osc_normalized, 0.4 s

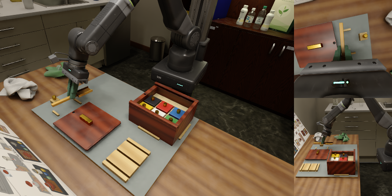R 616 -254 85, 35 -8 -93, -20 -98 1, 11. Base. Camera 974 274 539, -70 -36 -61, -51 86 8

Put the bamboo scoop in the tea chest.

[-0.250, 0.410, 0.195, -0.030, 0.029, -0.439, 1.00, 0.000, 0.000, 0.000]
